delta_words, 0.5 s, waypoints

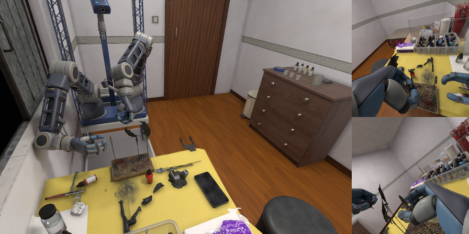R -275 485 588, 86 0 51, 51 0 -86, 28, tips 13 19 104, 17 60 105, 4 59 105, -11 60 102. L -207 439 650, -39 85 -35, -86 -20 48, 5, tips 14 -25 91, 15 -48 92, 5 -37 57, -8 -35 50. Camera 1393, 2 52 85, 100 -4 0

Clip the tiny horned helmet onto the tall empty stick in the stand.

R right 0 close 1t500500500i501501500m500500500r500500500 L left 41 up 7 near 62 tipnear 6 ccw 6 tipleft 9 close 4t500498499i501504498m500500500r500500500
